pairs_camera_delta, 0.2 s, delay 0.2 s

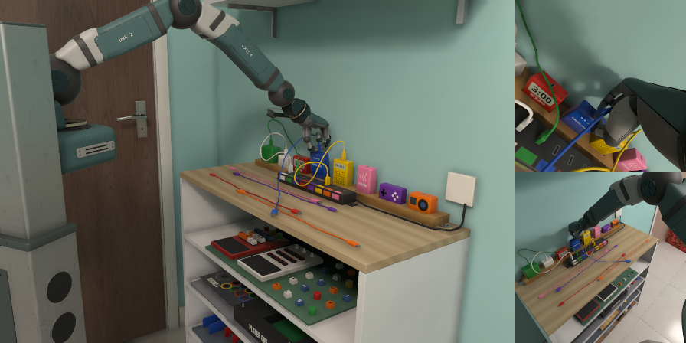R 195 -62 1373, 20 95 26, 82 -31 48, 1, tips 17 36 106, 19 58 110, 7 46 63. Base. Camera 376, 1 -97 -24

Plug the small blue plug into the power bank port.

position x=-1 y=+13 z=+2 rotation rx=-0.2 ry=-0.2 rz=+0.3 grip=-1 thumb thumb_x=+5 thumb_y=+26 thumb_z=-19 index index_x=+6 index_y=-27 index_z=-22 middle middle_x=+0 middle_y=+0 middle_z=+0 | base forward=+0 left=+0 turn_left=+0.0
